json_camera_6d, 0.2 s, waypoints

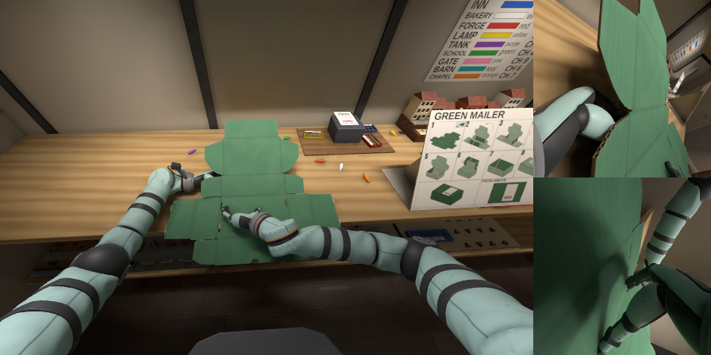R -74 104 587, -7 -23 97, -100 -1 -7, 81, tips 5 -11 102, 11 90 103, 3 90 105. L -129 18 641, 92 32 -24, -37 43 -83, 0, tips 10 -36 103, 18 -42 105, 3 -41 105. Base. Head -3 39. Camera 1362, 1 -69 -73
{"right": {"position": [-0.074, 0.104, 0.587], "rotation": [-0.022, 0.974, 0.226, -0.997, -0.006, -0.075], "gripper": 0.081, "thumb": [0.005, -0.011, 0.102], "index": [0.011, 0.090, 0.103], "middle": [0.003, 0.090, 0.105]}, "left": {"position": [-0.129, 0.018, 0.641], "rotation": [0.158, -0.846, -0.508, -0.365, 0.428, -0.827], "gripper": 0.000, "thumb": [0.010, -0.036, 0.103], "index": [0.018, -0.042, 0.105], "middle": [0.003, -0.041, 0.105]}, "base": [0.000, 0.000, 0.000], "head": [-0.052, 0.679]}

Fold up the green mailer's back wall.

{"right": {"position": [-0.073, 0.111, 0.596], "rotation": [-0.014, 0.976, 0.216, -0.998, 0.000, -0.069], "gripper": 0.081, "thumb": [0.016, -0.011, 0.103], "index": [0.018, 0.089, 0.104], "middle": [0.004, 0.090, 0.105]}, "left": {"position": [-0.128, 0.016, 0.642], "rotation": [0.162, -0.847, -0.506, -0.363, 0.426, -0.829], "gripper": 0.000, "thumb": [0.013, -0.038, 0.103], "index": [0.017, -0.040, 0.104], "middle": [0.003, -0.040, 0.105]}, "base": [0.000, 0.000, 0.000], "head": [-0.051, 0.679]}
